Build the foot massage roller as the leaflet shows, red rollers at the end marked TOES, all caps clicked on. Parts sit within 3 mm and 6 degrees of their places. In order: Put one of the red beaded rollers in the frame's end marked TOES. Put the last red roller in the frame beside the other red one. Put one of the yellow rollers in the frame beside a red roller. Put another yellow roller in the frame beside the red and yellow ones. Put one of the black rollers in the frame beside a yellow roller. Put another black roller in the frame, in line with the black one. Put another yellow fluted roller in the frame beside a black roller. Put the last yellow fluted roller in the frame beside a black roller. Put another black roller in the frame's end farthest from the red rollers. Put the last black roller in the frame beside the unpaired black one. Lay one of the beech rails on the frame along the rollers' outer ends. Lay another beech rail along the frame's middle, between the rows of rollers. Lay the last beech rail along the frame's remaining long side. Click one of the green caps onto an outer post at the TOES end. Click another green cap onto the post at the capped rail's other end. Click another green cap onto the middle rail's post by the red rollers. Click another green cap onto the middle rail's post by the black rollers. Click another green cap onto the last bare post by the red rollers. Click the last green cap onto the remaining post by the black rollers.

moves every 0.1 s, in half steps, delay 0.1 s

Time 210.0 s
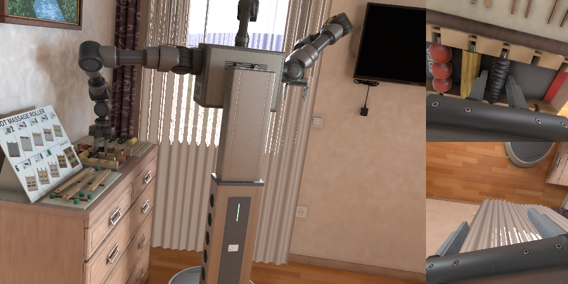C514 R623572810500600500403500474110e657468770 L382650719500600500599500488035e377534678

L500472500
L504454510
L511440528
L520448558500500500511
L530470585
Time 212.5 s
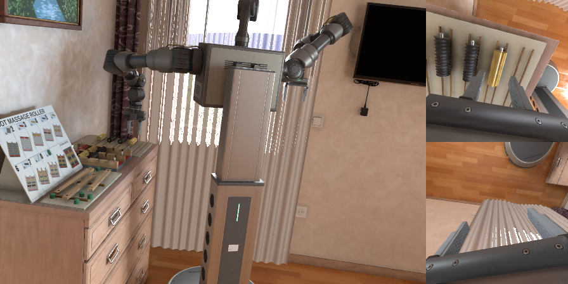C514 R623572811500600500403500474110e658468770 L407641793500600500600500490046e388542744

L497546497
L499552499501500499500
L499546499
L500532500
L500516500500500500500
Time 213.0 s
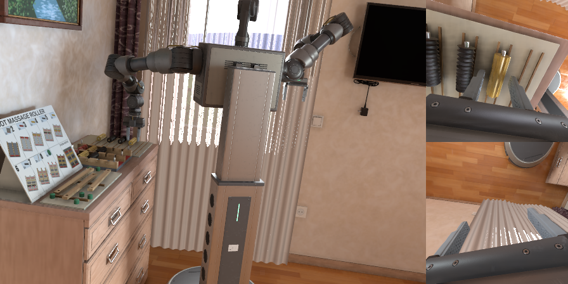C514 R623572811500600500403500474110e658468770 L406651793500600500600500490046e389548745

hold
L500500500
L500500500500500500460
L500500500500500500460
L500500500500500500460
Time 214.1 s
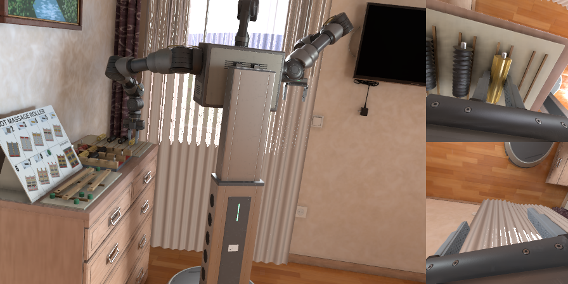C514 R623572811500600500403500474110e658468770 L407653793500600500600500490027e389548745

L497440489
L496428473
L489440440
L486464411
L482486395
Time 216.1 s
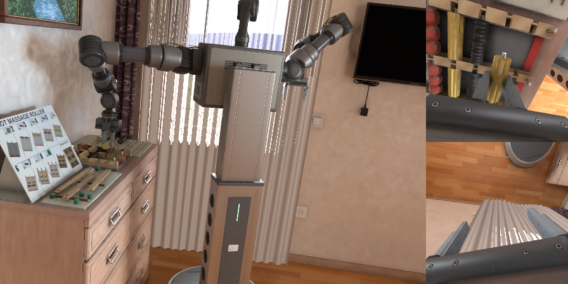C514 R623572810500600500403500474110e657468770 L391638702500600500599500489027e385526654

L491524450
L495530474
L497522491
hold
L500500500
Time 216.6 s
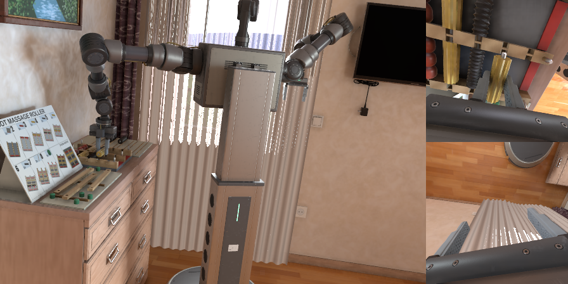C514 R623572811500600500403500474110e658468770 L390643693500600500599500489027e387526652

hold
hold
L503506500499502501500
L503512500
L503520500
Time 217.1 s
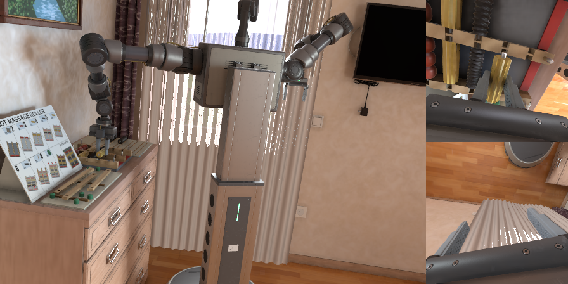C514 R623572810500600500403500474110e657468770 L390643692500600500599500489027e386526653

L501524499
L500526500
L500524500e487506527
L500514500e490500524
L501504499e496498507
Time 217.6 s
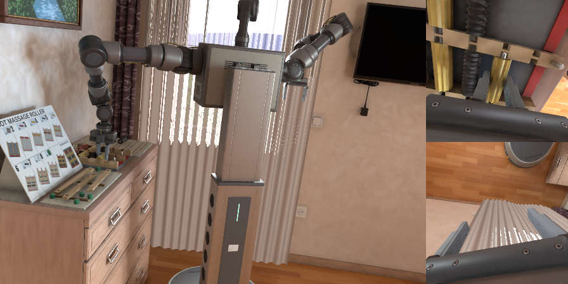C514 R623572810500600500403500474110e658468770 L390650692500600500599500489027e383528659

hold
hold
L500500500500502500510
L500500500500502500508
hold
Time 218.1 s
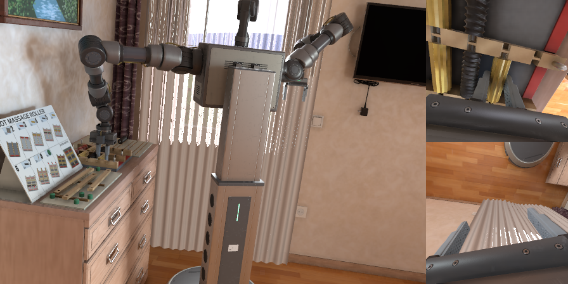C514 R623572810500600500403500474110e657468770 L390650692500600500599500488027e383528659

hold
L500496500
L500480500
L500462503
L495446521
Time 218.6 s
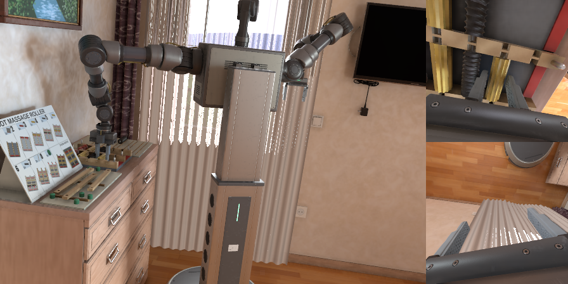C514 R623572811500600500403500474110e657468770 L390649692500600500599500488035e384527658

L488442548499498499511
L479458579
L473482601
L469500611500500500500
L467504613
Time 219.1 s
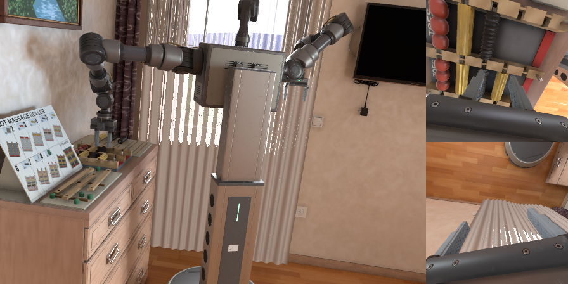C514 R624572810500600500403500474110e657468770 L387638706500600500599500489046e382526662

L469504614
L470502613
L472502611
L470502613
L469504611e494518603
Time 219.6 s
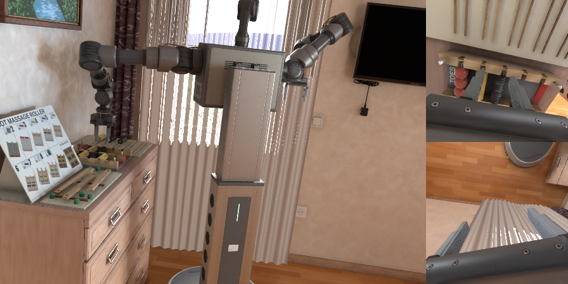C514 R623572810500600500403500474110e657468770 L378639735500600500599500489046e376534685

L469504611e500512603
L469502611
L470502610
L472502611501498501500
L472504609
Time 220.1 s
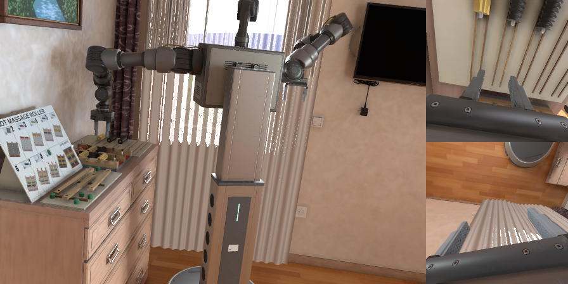C514 R623572810500600500403500474110e657468770 L370639764500600500599499489046e376539712

L470504607
L472502600
L478502580
L484502558
L490500527
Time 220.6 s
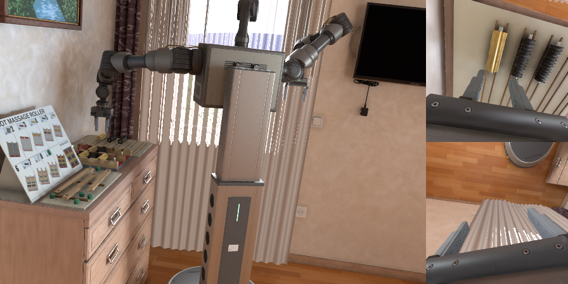C514 R623572811500600500403500474110e657468770 L363640792500600500599500490046e388544743

L496500507
hold
hold
hold
L499514501
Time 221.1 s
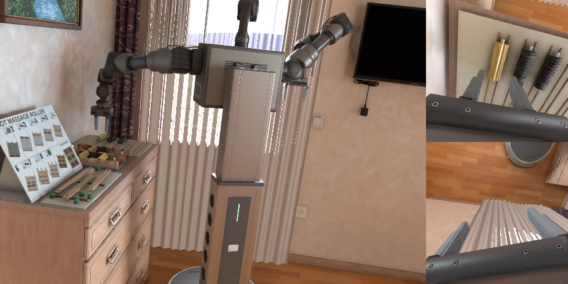C514 R623572810500600500403500474110e657468770 L362640794500600500599500490046e388544745

L497530500
L497546497
L496552496500498500500
L499546499
L500532500
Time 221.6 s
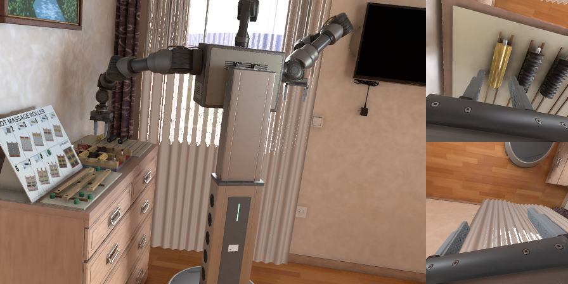C514 R623572810500600500403500474110e657468770 L361650793500600500600500491046e393552749

L500518500
hold
L500500500
L500498500500500500460
L500498500500500500460
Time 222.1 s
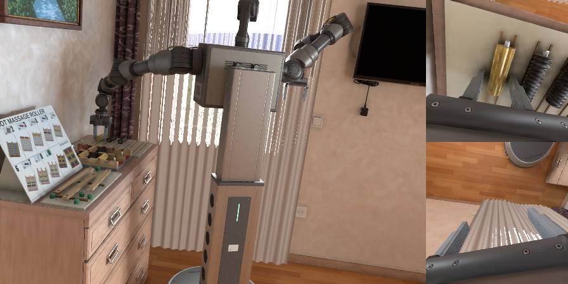C514 R623572811500600500403500474110e657468770 L361653793500600500600500491046e394554750

L500500500500500500460
L500500500500500500471
L500498500
L500482500
L500460497
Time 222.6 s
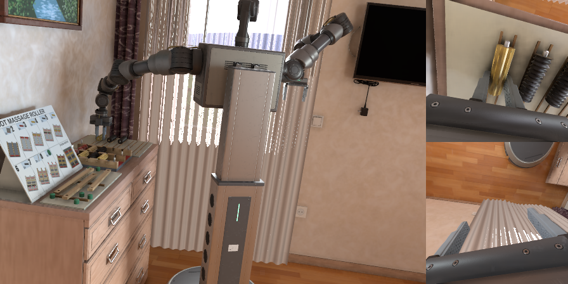C514 R623572811500600500403500474110e657468770 L361653793500600500600500490027e394553750

L506436486
L515426466
L526442435
L534466409
L541486393e456474383
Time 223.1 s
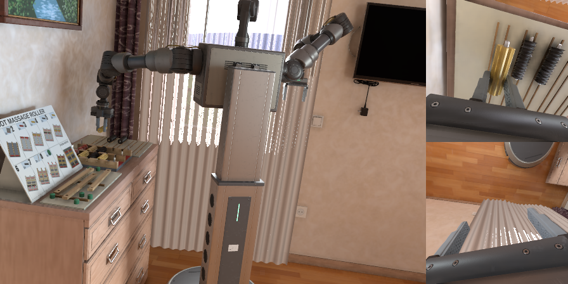C514 R623572811500600500403500474110e657468770 L365639784499600500600501490027e381541729

L541494390
L542498392
L544500393499502499500
L545502392
L544502390
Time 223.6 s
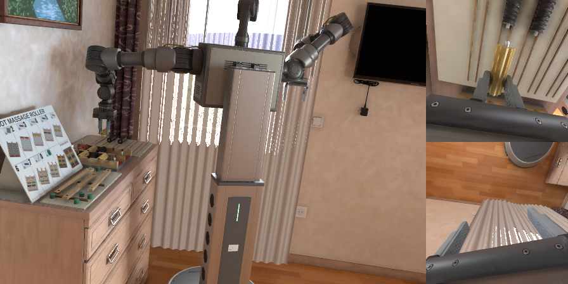C514 R623572811500600500403500474110e657468770 L375637760499600500599501490027e375538707

L541500390
L541500390
L542500392
L541500396
L538504407
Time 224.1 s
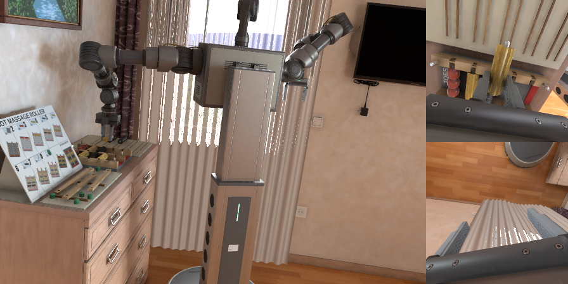C514 R623572810500600500403500474110e657468770 L386637732500600500599500489027e376533682

L531512423
L521524447
L510532470
L503524489
hold
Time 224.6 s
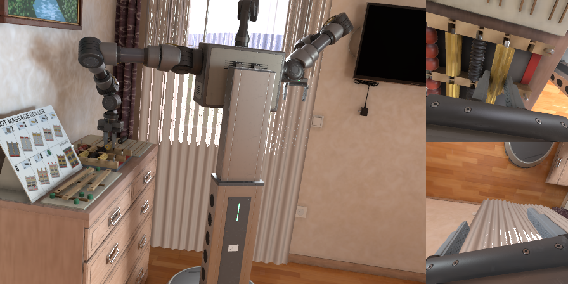C514 R624572810500600500403500474110e658468770 L392642714500600500599500489027e379530671

hold
hold
hold
hold
L501506501
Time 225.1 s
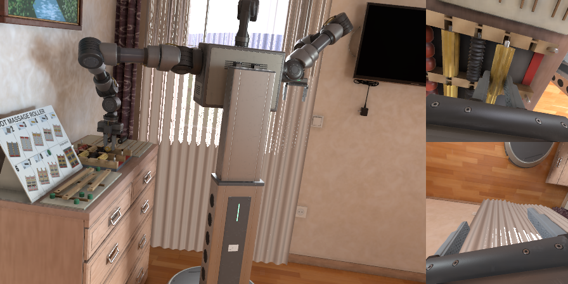C514 R623572810500600500403500474110e657468770 L393643714500600500599500490027e378530672

L501514501
L500522500
L500524500
L500526500
L500524500
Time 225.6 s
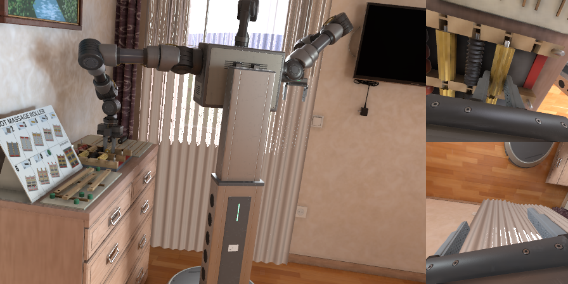C514 R623572810500600500403500474110e657468770 L393647714500600499599500489027e378532674

L500514500
hold
hold
L501500499500500500510
L500500500500500500508
hold
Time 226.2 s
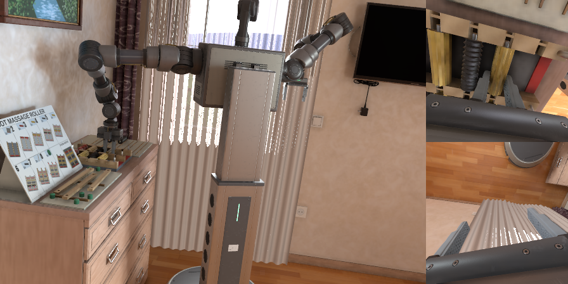C514 R623572810500600500403500474110e657468770 L393650714500600500599500489029e377533676

L500500500
L500496500
L500480500
L500462503
L501446524
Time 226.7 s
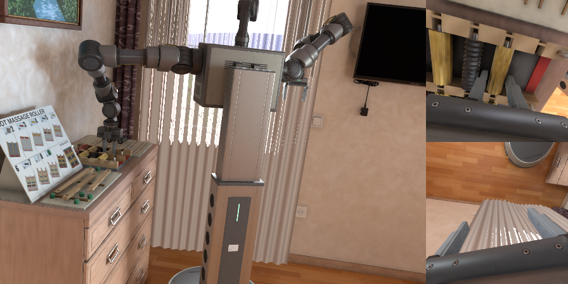C514 R623572811500600500403500474110e657468770 L393649714500600500599500489035e378533675

L501442547500500500511
L500460581
L500484603
L500500617e483528603
L497504617500500500500
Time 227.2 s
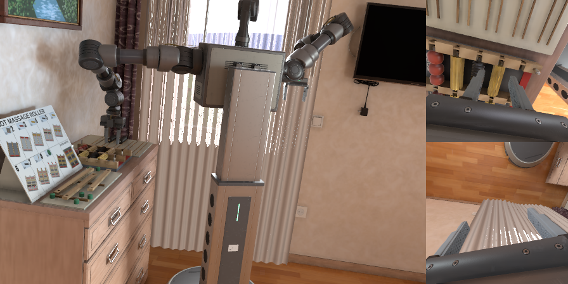C514 R624572810500600500403500474110e657468770 L393638729500600500599500489046e376533681

L497504617
L501504613
L503502615
L500502615e514510606
L498504616
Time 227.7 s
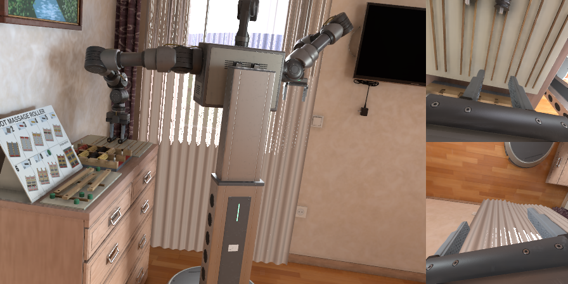C514 R623572810500600500403500474110e658468770 L392639758500600500599500489046e376539708

L497504615
L500504609
L501502602
L500502583
L501502558501498501500
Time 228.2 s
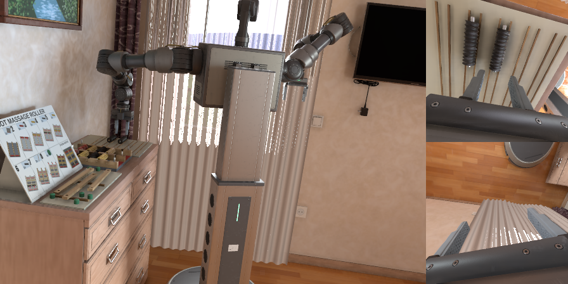C514 R623572811500600500403500474110e657468770 L392640787500600500599500489046e383542734

L500500528
hold
hold
L499500499
hold
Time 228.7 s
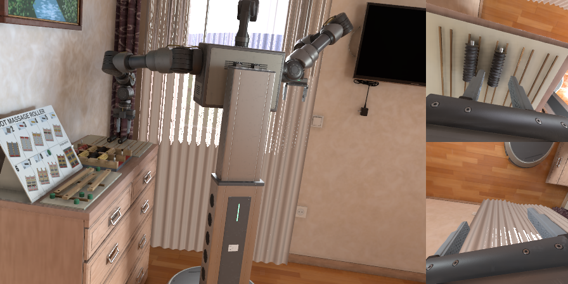C514 R623572810500600500403500474110e657468770 L392640795500600500600500490046e386543741

L500508500
L499522499
L499538499
L500552497
L499550499
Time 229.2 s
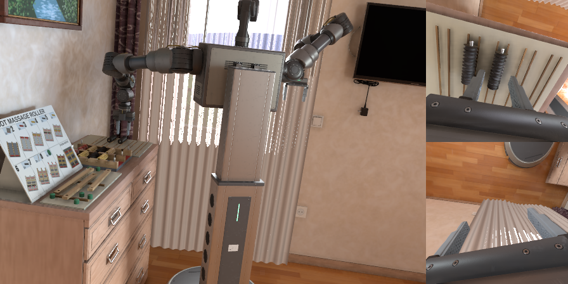C514 R624572811500600500403500474110e657468770 L392644795500600500600500490046e387545742

L499540499
L500524500
hold
hold
L500500500
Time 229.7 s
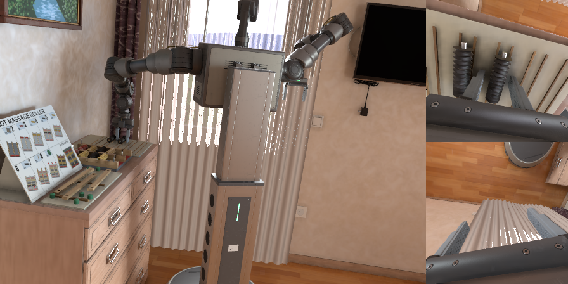C514 R623572811500600500403500474110e657468770 L392653794500600500600500490046e389550743

L500500500500500500460
L500500500500500500460
L500500500500500500460
L500500500500500500460
L500500500500500500471
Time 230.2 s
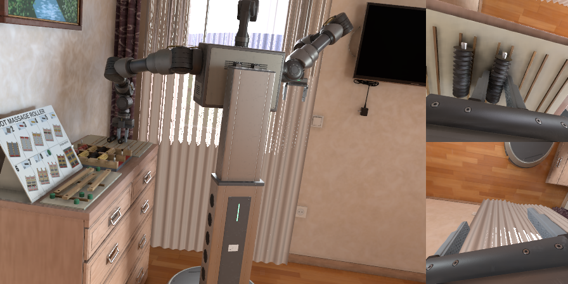C514 R623572811500600500403500474110e657468770 L392653794500600500600500490027e389550743

hold
L500490500
L500472500
L502450493
L503430480
L505432453
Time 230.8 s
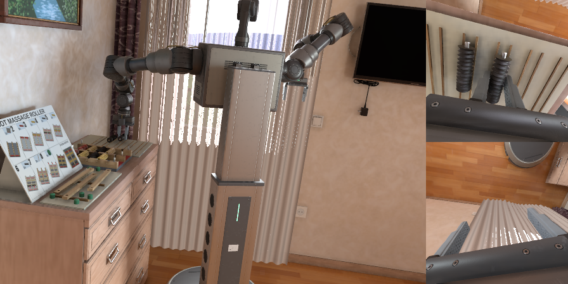C514 R623572811500600500403500474110e657468770 L392646794500600500600500490027e386545739

L507452421e463464427
L507478398
L509492388
L510498387
L511500388
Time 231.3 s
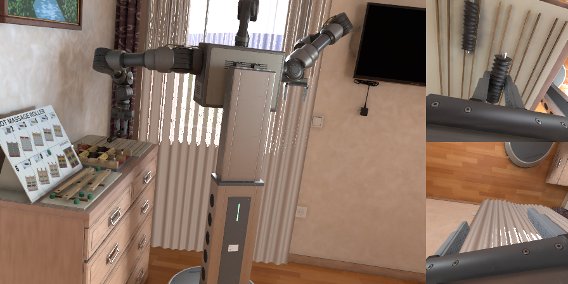C514 R623572810500600500403500474110e658468770 L394637772499600501600501490027e377540717

L510500390499502499500
L510500390
L510500390
L511500388
L510500390
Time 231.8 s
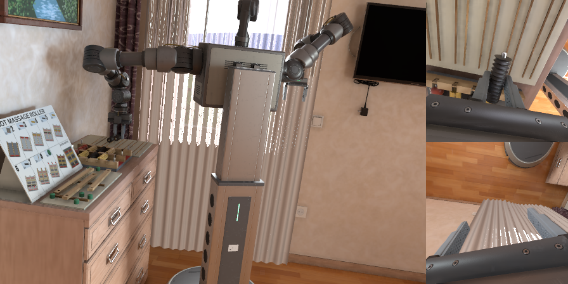C514 R623572811500600500403500474110e658468770 L396637746500600500599500489027e375537697

L510500390
L510500390
L511500388
L510500390e528466400
L510498390e532470399
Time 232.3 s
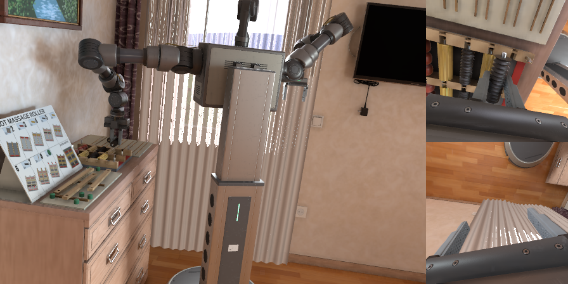C514 R623572811500600500403500474110e658468770 L399638717500600500599500489027e378530673

L510502398e537468411
L508508411e532468433
L505520434e519486462
L502530462
L500528483
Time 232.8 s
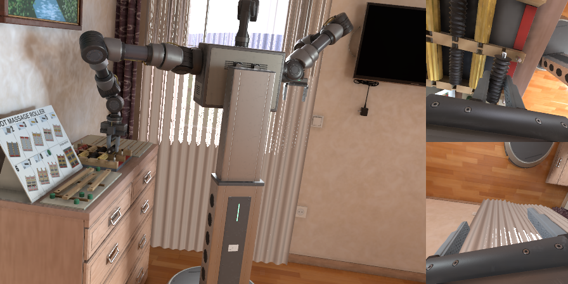C514 R624572810500600500403500474110e657468770 L401639693500600500599500489027e386523654

L500516494
hold
hold
hold
hold
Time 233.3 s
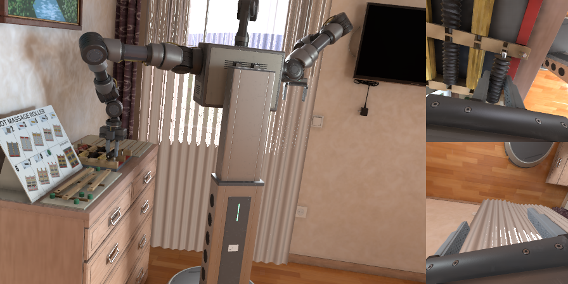C514 R623572811500600500403500474110e658468770 L401643691500600500599500489027e385524654

L501504501500502500500
L501512501
L500520500
L500524500
L500524500e487510530
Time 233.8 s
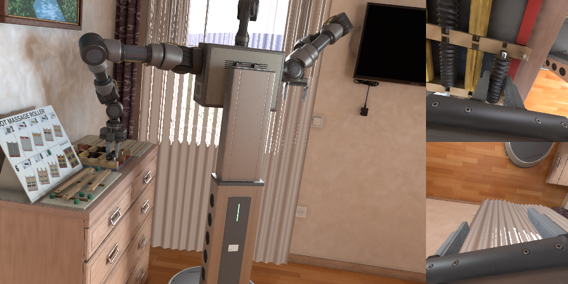C514 R623572811500600500403500474110e658468770 L401646691500600500599500488027e384525656

L500522500e487508530
L501514499
hold
L500500500
hold
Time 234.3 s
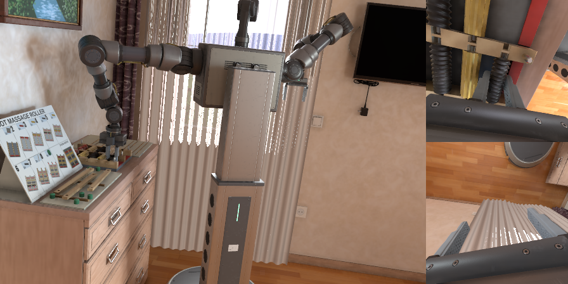C514 R623572811500600500403500474110e657468770 L402650691500600500599500489027e382527661

hold
L500500500500500500510
L500500500500500500508
hold
hold
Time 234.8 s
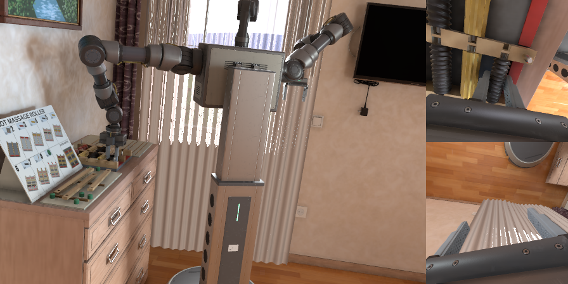C514 R623572811500600500403500474110e657468770 L402650691500600500599500489033e382527661

hold
hold
L500488500
L500470500
L498452513500500500511
L494440537
